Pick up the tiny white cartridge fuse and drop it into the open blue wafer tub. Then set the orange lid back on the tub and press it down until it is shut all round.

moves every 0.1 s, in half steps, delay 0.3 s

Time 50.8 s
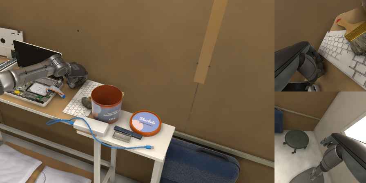C541 R604709281500600500590500543114t518487647i525624648m505625649r485625645l467623622e519691223 L448767564484596525429506430000t520456628i522436630m508449588r488452579l474453571e381698472

Li500504498m500500496r500500496l501500497
Lt500497499m500500496l501499497
Lm500500496r500500497
Lm500500496r500500497l500500497
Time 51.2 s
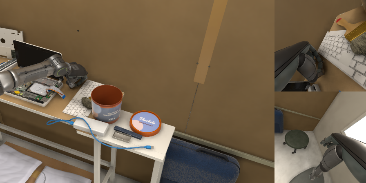C541 R604709281500600500590500543114t518487647i525624648m505625649r485625645l467623622e519691223 L447768564484596525429506430000t521456627i523437629m508449584r488452575l475453568e381698472

hold
Lm500499497r500499497l500499498
L497496497
L499486496
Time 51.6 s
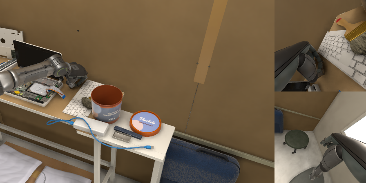C541 R604709281500600500590500543114t518487647i525624648m505625649r485625645l467623622e519691223 L447768564484596525429506430000t521456627i522437629m508448579r489452571l475453565e381698472

L500470494r499498499l500499499
L502450493t500498499i501503499
L507430484498506501500i500502499m500500502r499499501l500500501
L518412474495514498500m500500503r500500502
L529394460490522497500l501501502
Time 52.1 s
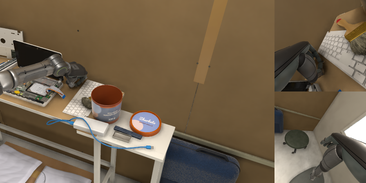C541 R604709282500600500590500543114t518487647i525624648m505625649r485625645l467623622e519691223 L447766564484596524429506430000t521456628i522437629m508447577r489451569l475451563e380698472

L538382448487528494500r500500502
L546378437485534495500
L555384427483538496500t500497499i500503499
L566396416483540494500r500500499
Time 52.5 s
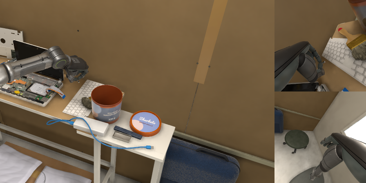C541 R604709281500600500590500543114t518487647i525624648m505625649r485625645l467623622e519691223 L450754561486596524425505434000t521457628i522437630m508448579r488450571l474451564e374693475

L575412406481540495500t501496498i501504498m500500499r500500498l500500499
L582434397481540495500m500500498l500499498
L588454390481540497500r500499498
L591474387481540497500t500495498m500500498
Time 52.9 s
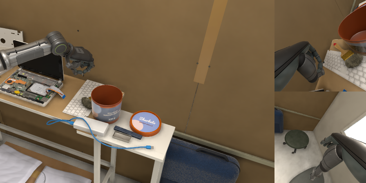C541 R604709281500600500590500543114t518487647i525624648m505625649r485625645l467623622e519691223 L459736550493598518414503449000t520456628i522437630m508448580r488450572l475452565e370685480

L591488387482538498500r500499499
L585496393482534498500
L576500405485530500500
L562502422488524498500t500496498
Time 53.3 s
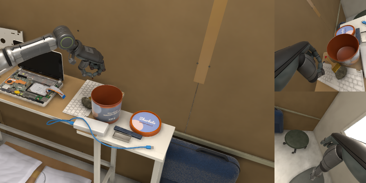C541 R604709281500600500590500543114t518487647i525624648m505625649r485625645l467623622e519691223 L472728533498599510405501469000t521456628i523438630m508448578r488450569l474451563e375685481

L544500444493518498500m500500501
L526498464495512498500t500497499i500503499m500500502r500501501l501501501
L513498480m500500503r500501502
Ll500501502
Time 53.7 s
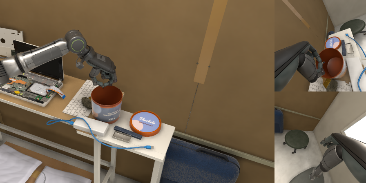C541 R604709281500600500590500543114t518487647i525624648m505625649r485625645l467623622e519691223 L485728518499600502401499485000t521456628i523437630m508448577r488449569l474451563e386690478

hold
hold
hold
L499518496
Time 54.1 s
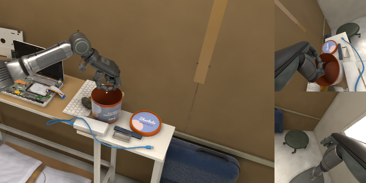C541 R604709281500600500590500543114t518487647i525624648m505625649r485625645l467623622e519691223 L489728513500600500400500491000t520456628i522437630m508448580r488451571l475452564e389692477

L499540496
L498558494
L499562496
L497554497
L497542499t500498499i500502498m500500501r500500501
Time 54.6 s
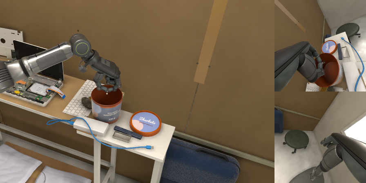C541 R604709281500600500590500543114t518487647i525624648m505625649r485625645l467623622e519691223 L489730513500600500400500491000t520456628i522437630m508448580r488451571l474452565e390693476

L497526499t500499500i500501500r500500501
Lt500501500i500499500m500500499r500500499
Lm500500499r500500499
Lt500502500i500499500
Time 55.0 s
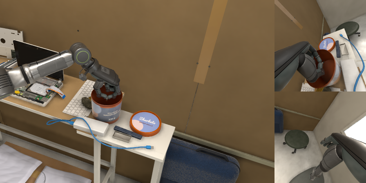C541 R604709281500600500590500543114t518487647i525624648m505625649r485625645l467623622e519691223 L489740513500600500400500491000t520456628i522437630m508448580r488451571l474452565e390697473

Lt500504500i499494500m500500503r500500502l500500502
Lt500506500i499491500m499501506r500500504l501502503
Lt500504499i499492499m499500506l501502504
Lt500501500m500501504l501501503
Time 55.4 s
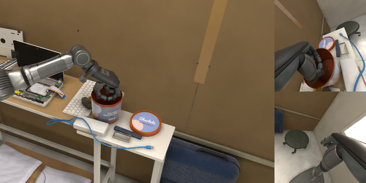C541 R604709281500600500590500543114t518487647i525624648m505625649r485625645l467623622e519691223 L489742513500600500400500491000t520457628i522437630m508448579r488451571l474452565e390698472

Lm500500503r500500502
L497492499t501500500i500498500r500500502l500500502
L499470498t500504500i499495500l500500502
L499444498t500507500i499493500r500501502
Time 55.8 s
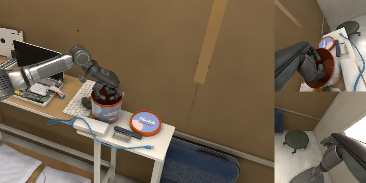C541 R604709281500600500590500543114t518487647i525624648m505625649r485625645l467623622e519691223 L489742513500600500400500491006t520462628i521428630m508449586r488451575l475454569e390698472

L500420500m500500501
L498408501
L497416499t500501500
L497434499
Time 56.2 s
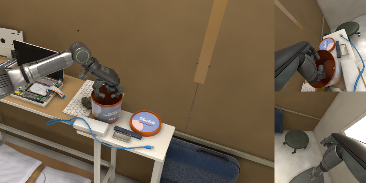C541 R604709281500600500590500543114t518487647i525624648m505625649r485625645l467623622e519691223 L489737513500600500400500491013t520466628i521422630m508448588r489451578l475454571e390696473

L499458498
hold
L499490498
hold
